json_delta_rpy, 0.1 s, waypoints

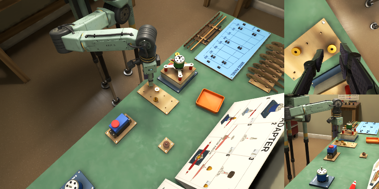R 642 -85 921, 0 0 -100, -92 39 0, 32. Camera 1095 -364 1648, -47 24 -85, 56 83 -8

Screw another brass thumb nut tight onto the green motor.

{"arm": {"position": {"x": 0.0, "y": 0.1, "z": -26.5}, "rotation": {"roll": -0.1, "pitch": -0.1, "yaw": -0.9}}}
